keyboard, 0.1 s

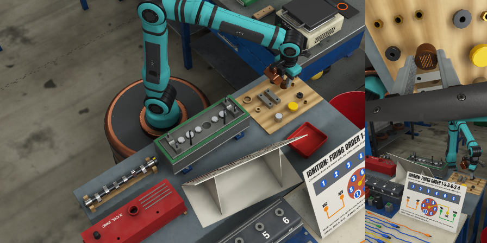R 328 1481 1248, 0 100 0, 58 0 -82, 32. Camera 1553, -6 81 58, 100 7 0

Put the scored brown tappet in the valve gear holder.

> f7 x31
